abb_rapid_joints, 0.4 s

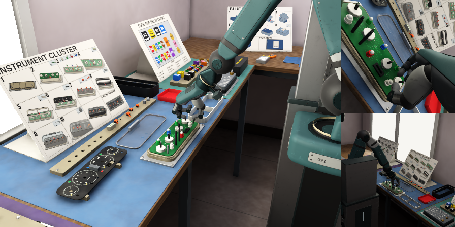R joints 97 14 136 -4 -23, 10 -427 47, -23 3 -97, 19 -98 -8, 8, tips 18 30 106, 18 63 107, 6 43 73. Torso joints 506. Base. Camera 882 -98 514, -82 -38 -43, -41 91 -1
MoveAbsJ [96.8,13.6,135.7,-3.7,-22.7], vmax, fine, tool0;
g_MoveTo 8.2;
Set_thumb [17.7,30.1,106.3];
Set_index [17.9,63.4,107.3];
Set_middle [6.0,43.3,72.8];
Set_torso [505.6];
Set_base [0.0,0.0,0.0];

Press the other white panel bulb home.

MoveAbsJ [97.8,12.7,138.3,-13.4,-10.4], vmax, fine, tool0;
g_MoveTo 8.4;
Set_thumb [17.8,29.7,106.4];
Set_index [17.6,62.9,107.2];
Set_middle [6.2,43.6,74.1];
